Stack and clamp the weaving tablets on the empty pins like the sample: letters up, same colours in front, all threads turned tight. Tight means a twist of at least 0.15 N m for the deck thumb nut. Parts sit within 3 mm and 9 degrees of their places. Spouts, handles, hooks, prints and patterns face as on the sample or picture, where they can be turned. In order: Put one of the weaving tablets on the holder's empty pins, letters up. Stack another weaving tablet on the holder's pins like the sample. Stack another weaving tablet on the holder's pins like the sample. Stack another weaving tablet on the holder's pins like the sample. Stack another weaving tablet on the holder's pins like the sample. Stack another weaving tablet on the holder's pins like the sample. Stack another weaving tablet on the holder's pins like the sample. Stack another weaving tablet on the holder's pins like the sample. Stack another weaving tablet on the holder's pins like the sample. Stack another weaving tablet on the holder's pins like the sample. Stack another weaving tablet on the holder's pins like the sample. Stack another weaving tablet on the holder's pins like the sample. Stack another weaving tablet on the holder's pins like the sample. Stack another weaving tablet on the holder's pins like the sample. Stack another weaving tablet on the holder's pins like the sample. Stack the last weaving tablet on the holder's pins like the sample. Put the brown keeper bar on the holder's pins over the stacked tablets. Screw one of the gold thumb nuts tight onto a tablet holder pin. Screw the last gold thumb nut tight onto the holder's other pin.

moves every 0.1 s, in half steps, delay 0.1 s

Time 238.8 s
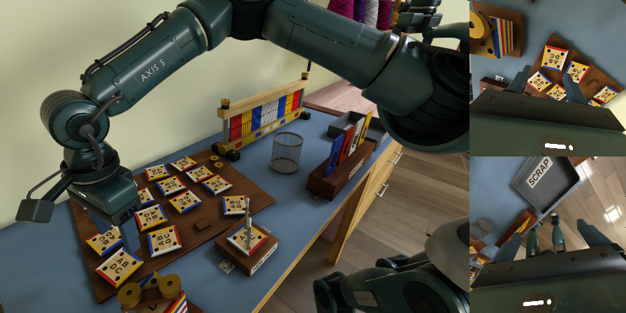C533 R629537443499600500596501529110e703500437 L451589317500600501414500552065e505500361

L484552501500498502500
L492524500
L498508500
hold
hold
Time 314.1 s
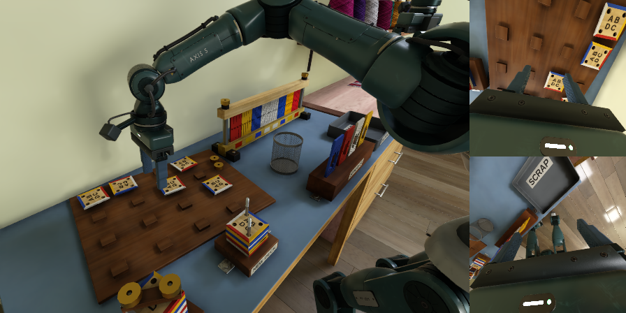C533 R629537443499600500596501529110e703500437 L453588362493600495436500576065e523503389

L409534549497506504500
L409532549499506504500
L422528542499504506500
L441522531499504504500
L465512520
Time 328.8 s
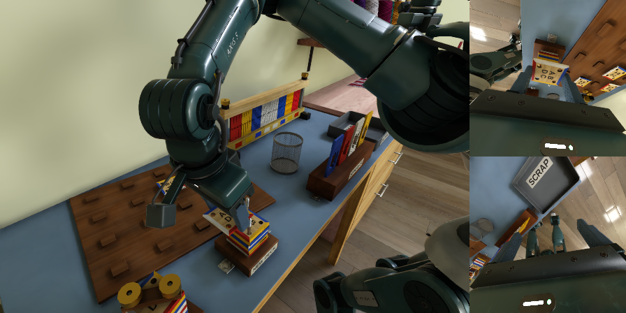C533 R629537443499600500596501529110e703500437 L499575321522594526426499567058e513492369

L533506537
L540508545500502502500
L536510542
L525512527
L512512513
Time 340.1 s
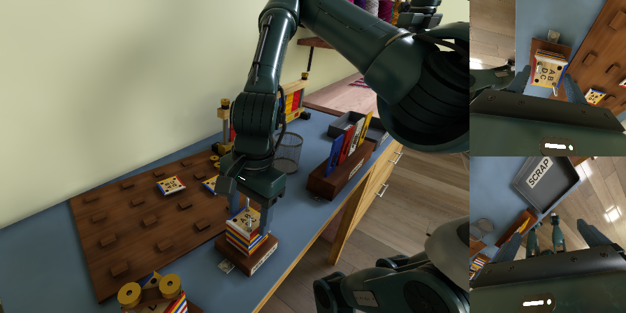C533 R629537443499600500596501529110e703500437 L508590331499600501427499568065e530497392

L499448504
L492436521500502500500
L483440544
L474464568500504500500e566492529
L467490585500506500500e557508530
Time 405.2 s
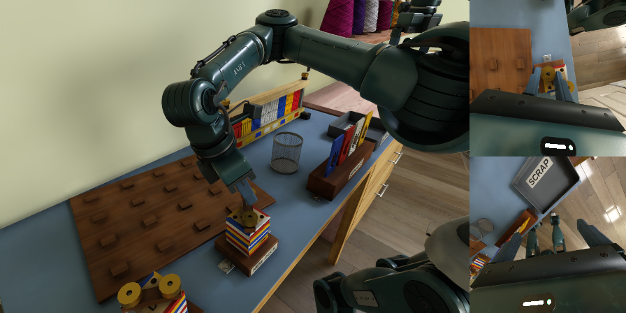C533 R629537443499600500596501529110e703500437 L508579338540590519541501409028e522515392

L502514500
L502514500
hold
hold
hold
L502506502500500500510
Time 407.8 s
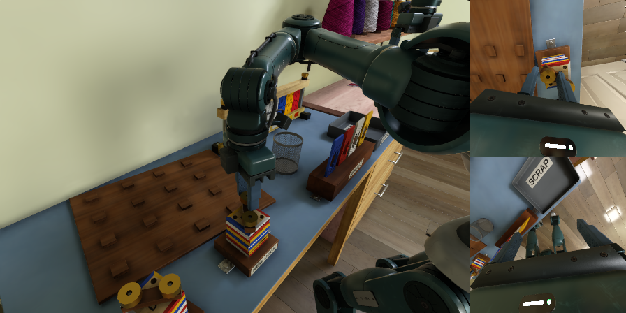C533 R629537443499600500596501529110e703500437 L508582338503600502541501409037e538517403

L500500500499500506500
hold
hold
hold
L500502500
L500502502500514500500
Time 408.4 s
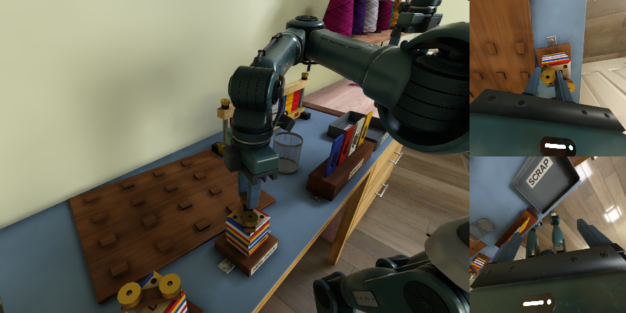C533 R629537443499600500596501529110e703500437 L508582338499600501541501409028e541518404

L500504502500558500500
L500504502500596500500
L500504502500612500500
L500504502500612500500
L500504502500614500500
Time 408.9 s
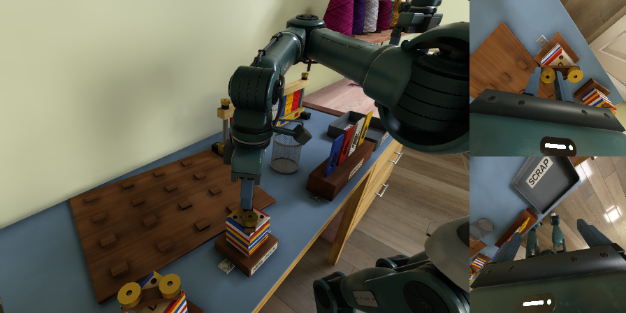C533 R629537443499600500596501529110e703500437 L508582338499600501471501404028e541517404

L500504502500614500500
L500504502500614500500
L500504502500614500500
L500504502500614500500
L500504502500616500500
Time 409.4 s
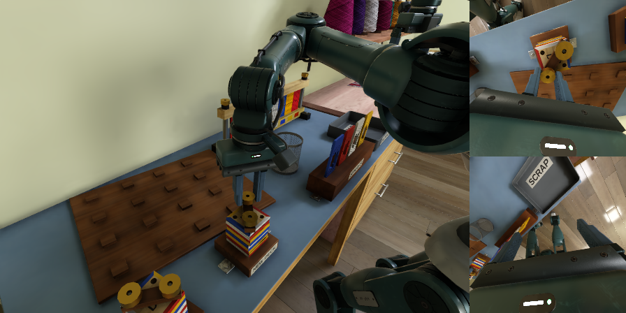C533 R629537443499600500596501529110e703500437 L508582338499600501402500479028e540516404

L500504502500612500500
L500504502500612500500
L500504502500614500500
L500504502500616500500
L500504502500614500500
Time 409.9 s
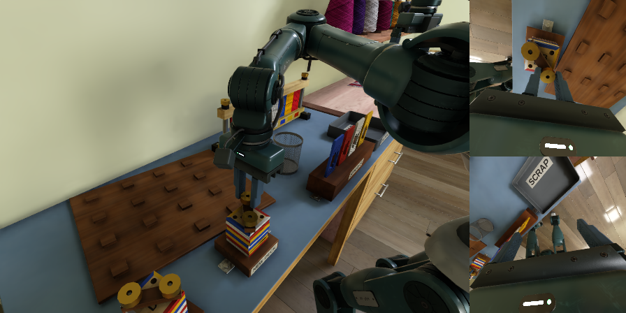C533 R629537443499600500596501529110e703500437 L508582338500600501435499576028e540515404

L500504502500614502500
L500504502500614502500
L500504502500612500500
L500504502500614500500
L500504502500616500500
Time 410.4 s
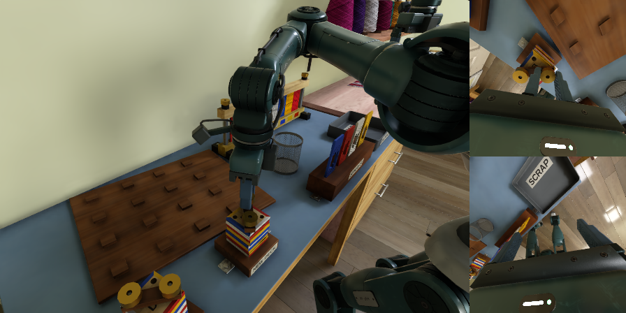C533 R629537443499600500596501529110e703500437 L508582338499600501534499594028e540514404

L500504502498614500500
L500504502498614500500
L500504502500614500500
L500504502500600500500
L500504502500558500500
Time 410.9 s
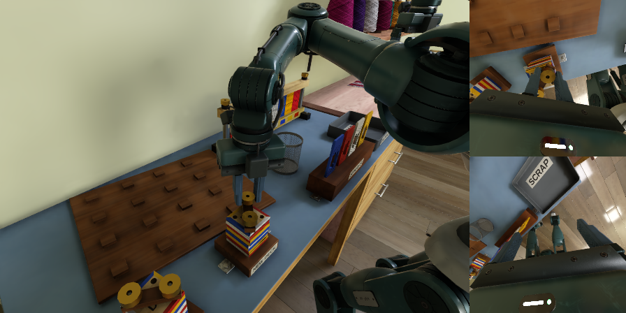C533 R629537443499600500596501529110e703500437 L508582338499600501599500516028e540512403

L500504502500520500500
hold
hold
L500504502500500500510
L500504502500500500509
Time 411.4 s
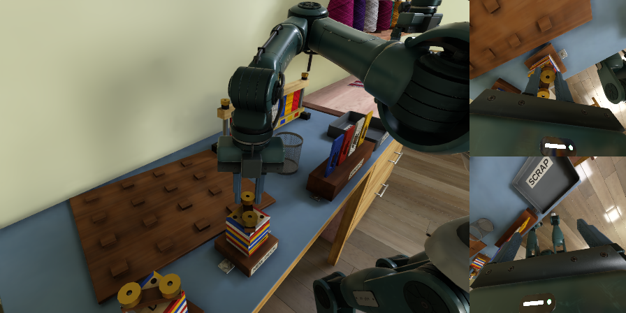C533 R629537443499600500596501529110e703500437 L508582338499600501600501500028e540511403

hold
hold
L500498498500486500500
L500498500500444500500
L500498500500406500500
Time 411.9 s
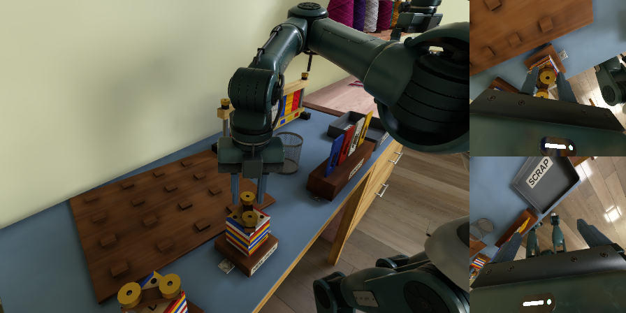C533 R629537443499600500596501529110e703500437 L508583338500600501599500510037e540512403

L500498500500390500500
L500500500500388500500
L500502500500388500500
L500500500500388500500
L500500500500388500500
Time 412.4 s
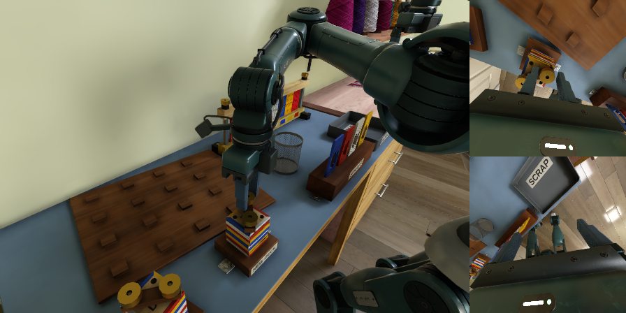C533 R629537443499600500596501529110e703500437 L508583338500600501541499591037e541514404

L500500500500388500500
L500500500500388502500
L500500500500388502500
L500500500502388500500
L500500500502388500500
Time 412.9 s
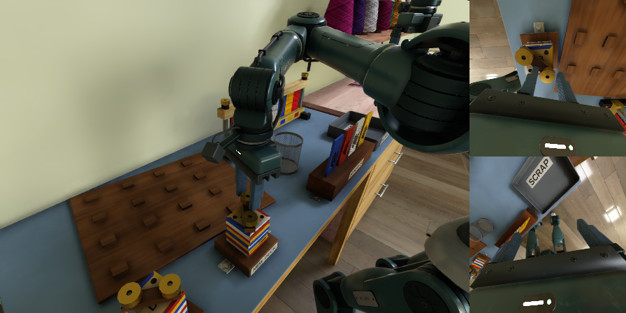C533 R629537443499600500596501529110e703500437 L508582338499600500440499580037e541516404

L500500500500386500500
L500500500500388500500e500498500
L500500500500388500500
L500500500500386500500
L500500500500388500500
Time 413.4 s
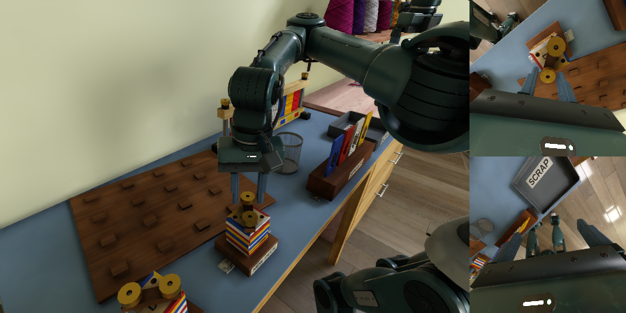C533 R629537443499600500596501529110e703500437 L508582338500600501401500485037e541516404

L500500500500388502500
L500500500500386502500
L500500500502386500500
L500500500502390500500
L500500500500390500500
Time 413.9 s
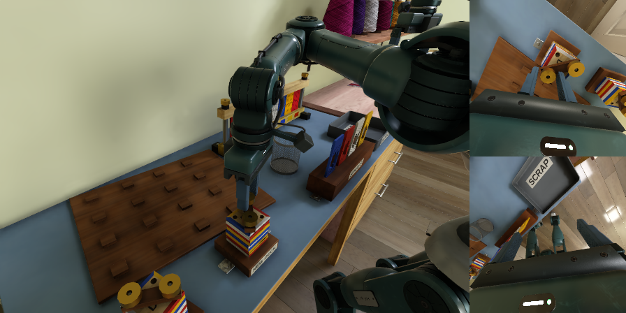C533 R629537443499600500596501529110e703500437 L508582338499600501466501406037e541518404

L500500500500388500500
L500500500500398500500
L500500500500432500500
L500500500500464500480
hold
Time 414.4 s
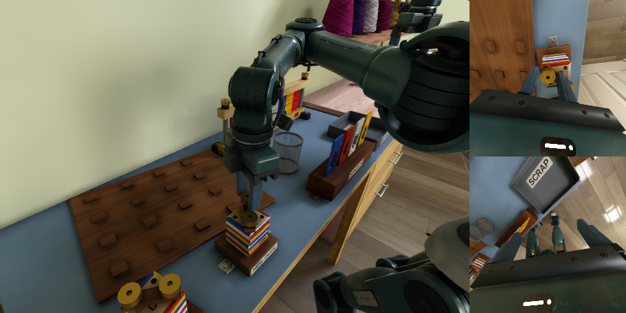C533 R629537443499600500596501529110e703500437 L508582338499600501547501412036e541519405

hold
hold
L500500500500514500500
L500500500500554500500
L500500500500592500500
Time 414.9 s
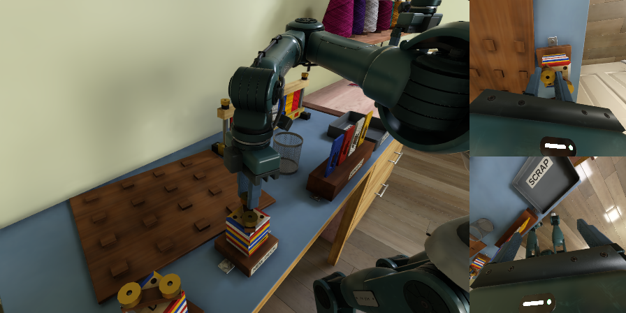C533 R629537443499600500596501529110e703500437 L508582338499600501541501409026e541519405

L500500502500608500500
L500500502500610500500
L500500502500610500500
L500500502500608500500
L500500502500608500500
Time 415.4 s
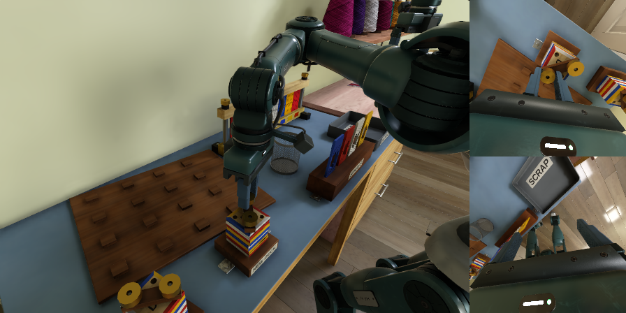C533 R629537443499600500596501529110e703500437 L508582338499600501445501417026e540518404

L500500502500610500500
L500500502500610500500
L500500502500608500500
L500500502500608500500
L500502502500608500500
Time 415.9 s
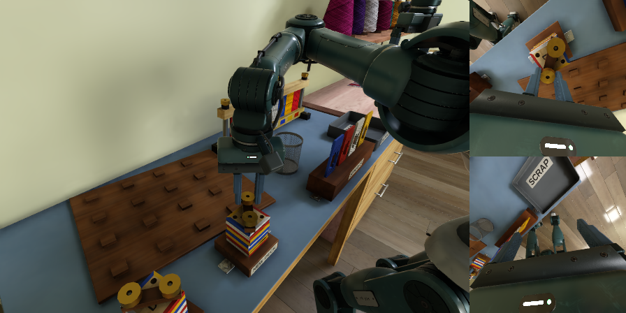C533 R629537443499600500596501529110e703500437 L508583338500600501400500505026e540517404

L500502502500608500500
L500502502500610500500
L500502502500608500500
L502502502500608500500
L502502502500610500500e502488498
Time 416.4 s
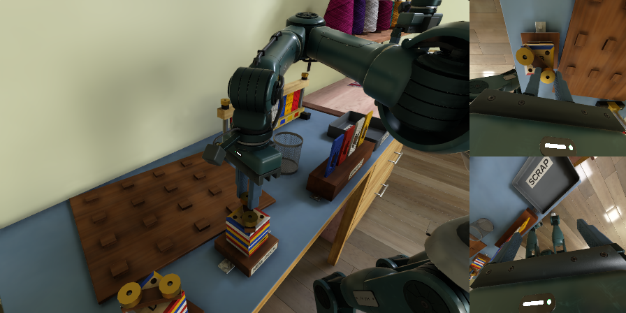C533 R629537443499600500596501529110e703500437 L507583338499600501454499589026e540516404

L502502502500608500500
L502502502500610500500
L502502502500608500500
L502502500500608500500
L500502500500608500500
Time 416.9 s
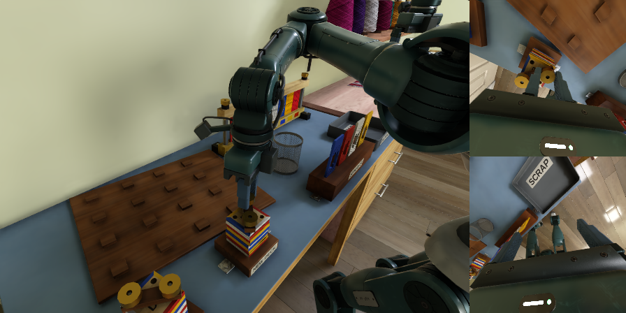C533 R629537443499600500596501529110e703500437 L507583338499600501552500585026e541514404

L500502500498610500500
L500502500498610500500
L500502500498610500500
L500502500500594500500
L500502500500554500500
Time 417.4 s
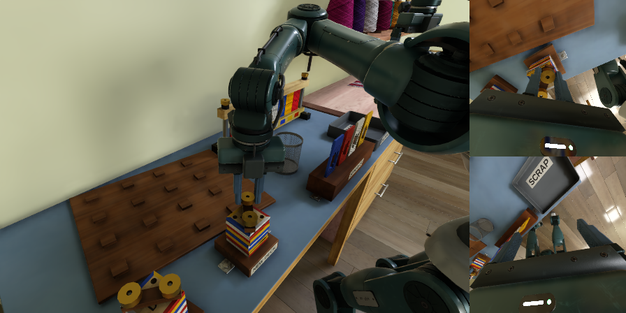C533 R629537443499600500596501529110e703500437 L508583338499600501600501500026e540512403

hold
hold
L500502500500500500510
hold
hold
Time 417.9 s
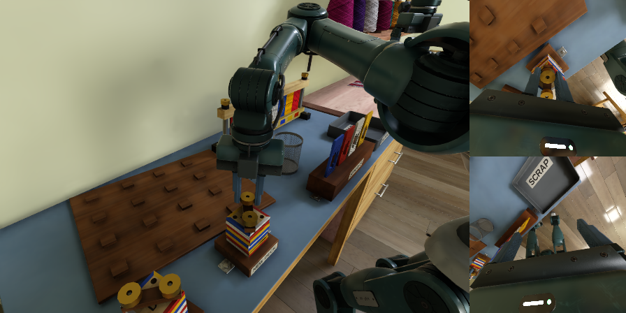C533 R629537443499600500596501529110e703500437 L508583338499600501599501484033e540512403

hold
L500498500500498500500
L500498500500464500500
L500498500500418500500
L500498500500394500500
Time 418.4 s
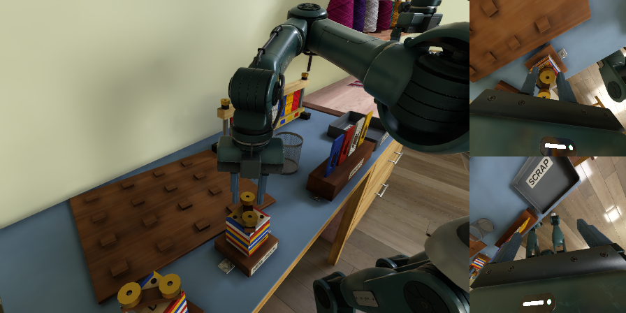C533 R629537443499600500596501529110e703500437 L508583338499600501600501504036e540512403

L500498500500386500500
L500500500500384500500
L500500500500386500500
L500500500500388500500
L500500500500384500500
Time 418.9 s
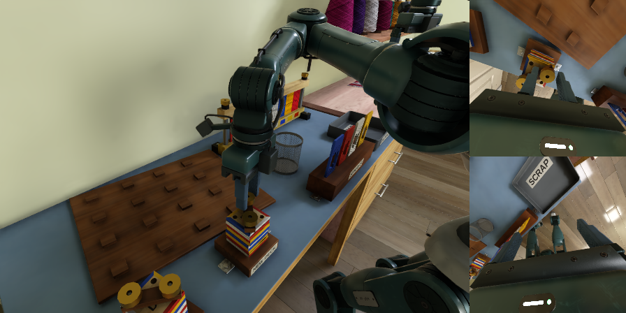C533 R629537443499600500596501529110e703500437 L508582338499600501544500590036e541514404

L500500500500384500500
L500500500502384500500
L500500500502386500500
L500500500500384500500
L500500500500386500500
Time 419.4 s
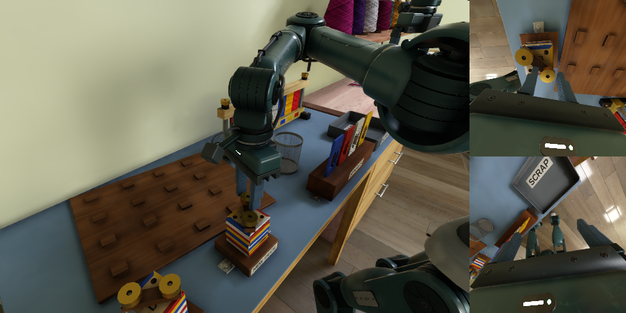C533 R629537443499600500596501529110e703500437 L508582338499600501440499580036e540516404

L500500500500384500500
L500500500500386500500
L500500500500386500500e500500500
L500500500500386500500
L500500500500386500500
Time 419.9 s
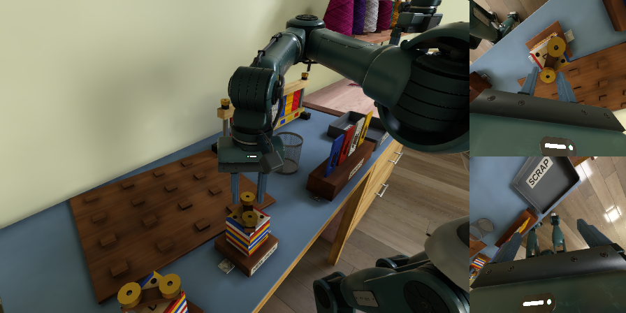C533 R629537443499600500596501529110e703500437 L508582338500600501401500484036e541517404

L500500500500384500500
L500500500500384502500
L500500500500386502500
L500500500500384500500
L500500500500386500500
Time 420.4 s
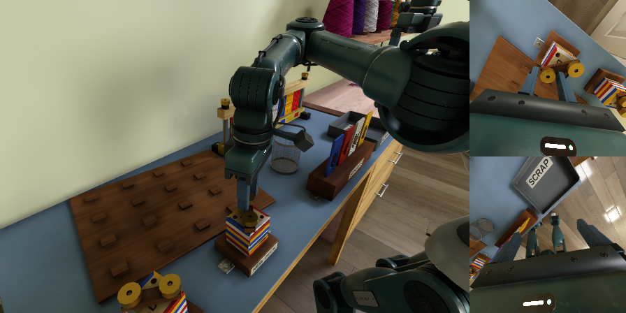C533 R629537443499600500596501529110e703500437 L508582338499600501469500405036e541519405

L500500500500386500500
L500500500502386500500
L500500500500386500500
L500500500500412500500
L500500502500450500480
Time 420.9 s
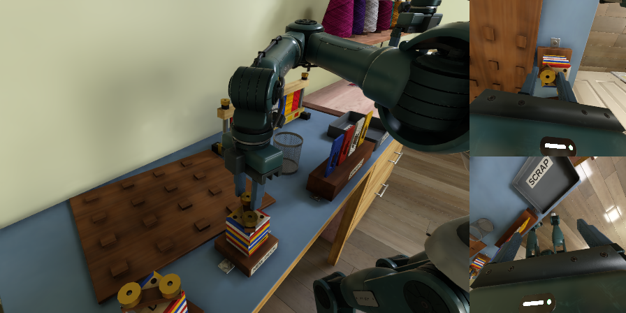C533 R629537443499600500596501529110e703500437 L508582338500600501567501426036e541520405

L500500500500478500500
L500500500500494500500
hold
hold
L500500500500532500500
L500500500500578500500
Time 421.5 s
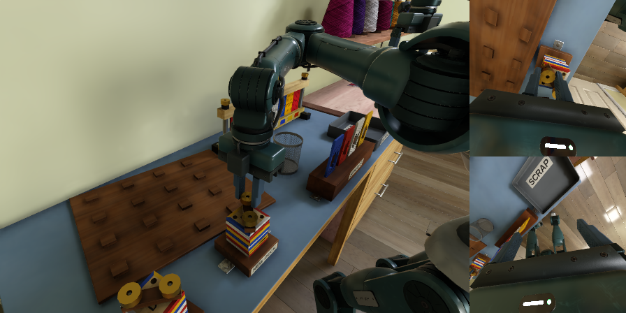C533 R629537443499600500596501529110e703500437 L508582338499600501578501437028e541520405

L500500500500604500500
L500500500500606500500
L500500500500606500500
L500500502500608500500
L500500502500610500500
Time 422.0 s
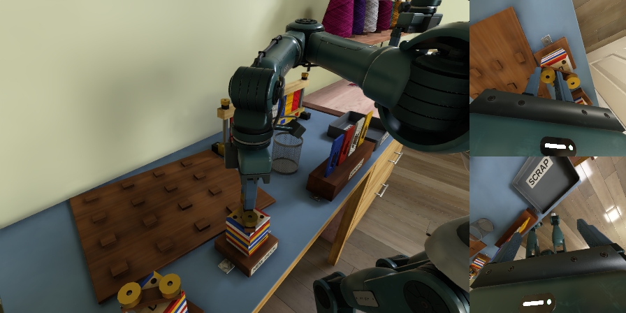C533 R629537443499600500596501529110e703500437 L508582338499600501501501400028e541519405

L500500502500608500500
L500500502500608500500
L500500502500608500500
L500500502500608500500
L500500502500610500500
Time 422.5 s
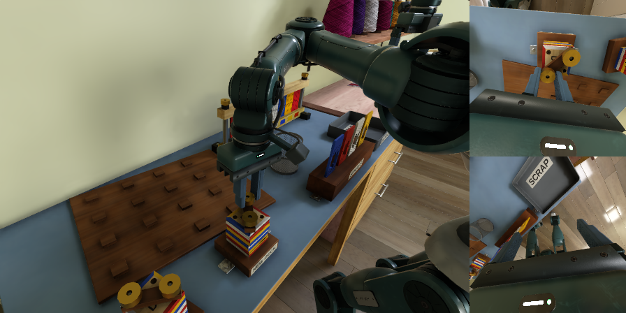C533 R629537443499600500596501529110e703500437 L508582338499600501415500448028e540518404

L500502502500608500500
L500502502500608500500e502490500
L500502502500608500500
L500502502500608500500
L500502502500610500500
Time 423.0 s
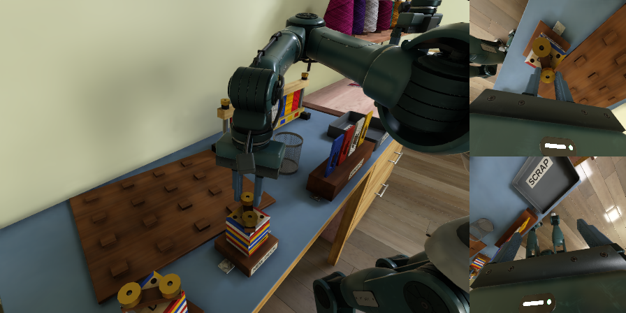C533 R629537443499600500596501529110e703500437 L507582338500600501411499546028e540516404

L502502502500608500500
L502502502500606500500
L502502502500606500500
L502502502500610500500
L502502502500608500500
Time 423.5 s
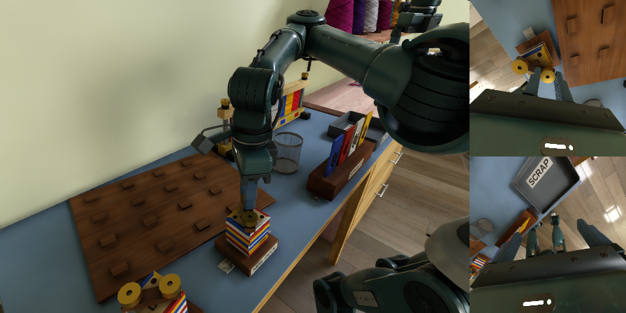C533 R629537443499600500596501529110e703500437 L507582338500600501494499600028e540515404

L502502500500608500500
L502502500500608500500
L502502500500608500500
L500502500500608500500
L500502500500610500500
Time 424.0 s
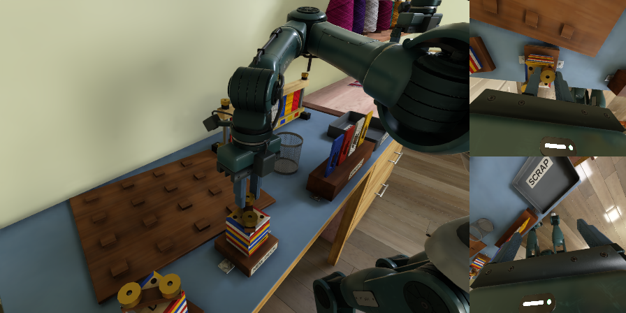C533 R629537443499600500596501529110e703500437 L507583338500600501582500557028e540513404

L500502500500606500500
L500502500500576500500
L500502500500530500500
L500502500500506500500
hold
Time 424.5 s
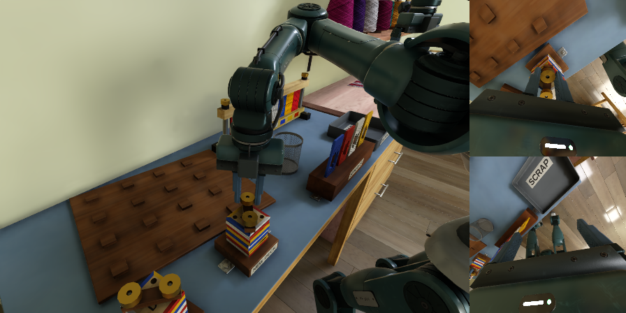C533 R629537443499600500596501529110e703500437 L508583338500600501599501486028e540512403

L500502500500500500510
L500502500500500500509
hold
hold
L500498500500496500500
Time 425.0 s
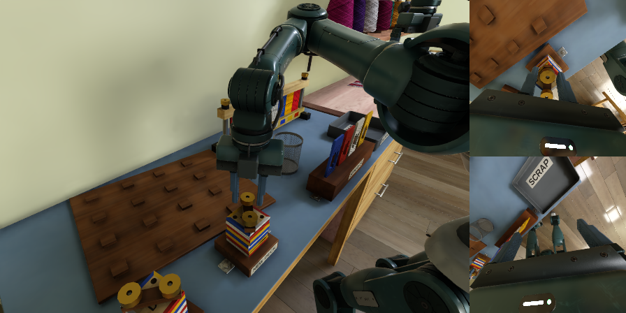C533 R629537443499600500596501529110e703500437 L508583338500600501599501485037e540512403

L500498500500464500500
L500500500500418500500
L500500500500394500500
L500500500500388500500
L500500500500384500500
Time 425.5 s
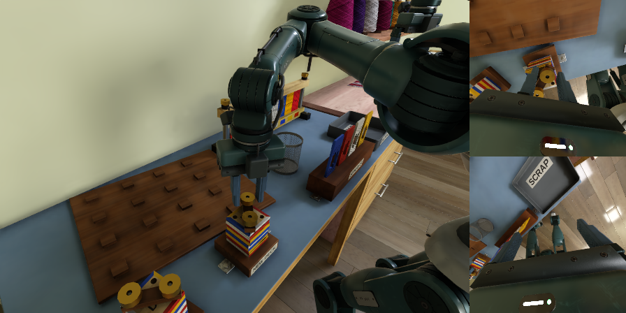C533 R629537443499600500596501529110e703500437 L508583338500600501594500535037e540513404

L500500500500384500500
L500500500500384500500
L500500500500386500500
L500500500500386500500
L500500500500384500500
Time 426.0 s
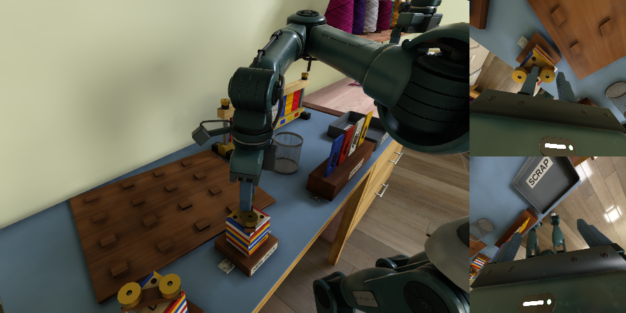C533 R629537443499600500596501529110e703500437 L508583338500600501512499599037e541515404

L500500500500386500500
L500500500500388502500
L500500500500388502500
L500500500502386500500
L498500500502412500500
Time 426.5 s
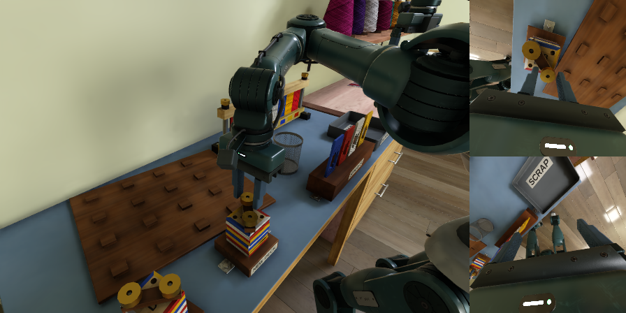C533 R629537443499600500596501529110e703500437 L508583338499600501417499556037e541517404

L498500500500450500480
L500500500500478500500
hold
hold
hold
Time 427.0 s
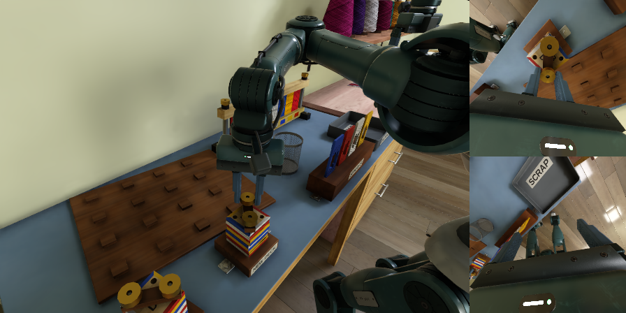C533 R629537443499600500596501529110e703500437 L508583338499600501401499514028e540518404

L500500502500532500500
L500500502500578500500
L500500500500604500500
L500500500500608500500
L500500500500608500500
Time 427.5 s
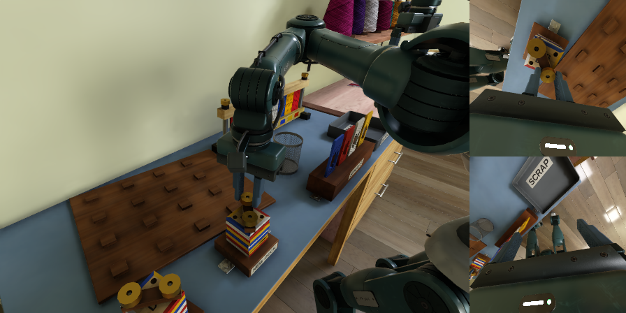C533 R629537443499600500596501529110e703500437 L508583338499600501420499559028e541517404

L500500502500608500500
L500500502500608500500
L500500502500610500500
L500500502498610500500
L500500502500610500500
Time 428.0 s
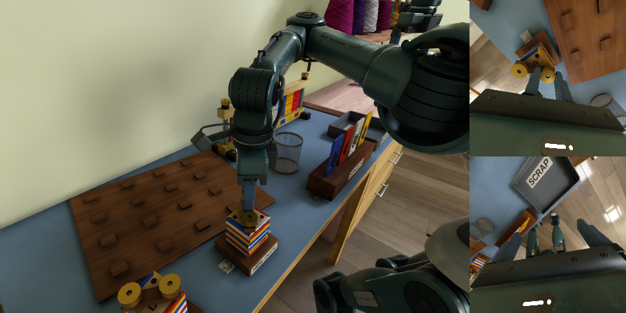C533 R629537443499600500596501529110e703500437 L508583338499600501509499600028e540516404

L500500502500610500500
L500500502498608500500
L500500502500594500500
L500500502500574500500
L500500502500564502500
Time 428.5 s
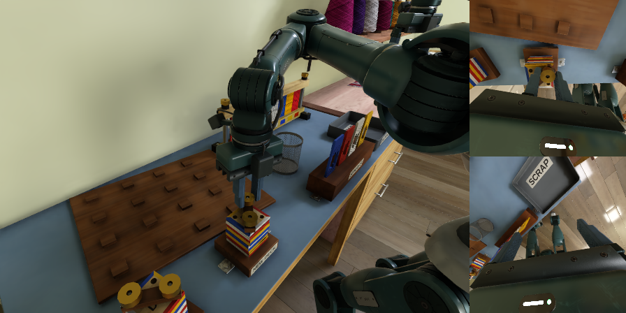C533 R629537443499600500596501529110e703500437 L508583338500600501588500547028e540515404

L500500502500560500500
L500500500500542500500
L500500500500518500500
hold
hold
